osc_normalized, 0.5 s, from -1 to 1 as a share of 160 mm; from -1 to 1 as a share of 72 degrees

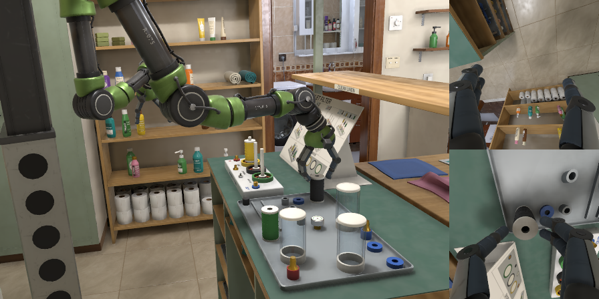R 636 -234 947, -4 2 -100, -95 31 4, 50, tips 0 -34 145, 12 33 146, -12 33 146. L 344 461 1051, 17 10 -98, -78 62 -7, 126, tips 0 75 145, 12 -74 147, -12 -74 147. Base. Camera -96 -1131 1345, 42 87 -26, 90 -44 -5

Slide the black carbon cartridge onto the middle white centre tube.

[-0.002, 0.000, -0.055, 0.000, 0.000, 0.000, 0.20, 0.000, 0.000, 0.000, 0.000, 0.000, 0.000, 0.000, 0.000, 0.000, 0.000, 0.000, 0.000, 0.000, 0.000, 0.000, -1.00, 0.000, 0.000, 0.000, 0.000, 0.000, 0.000, 0.000, 0.000, 0.000, 0.000, 0.000, 0.000]
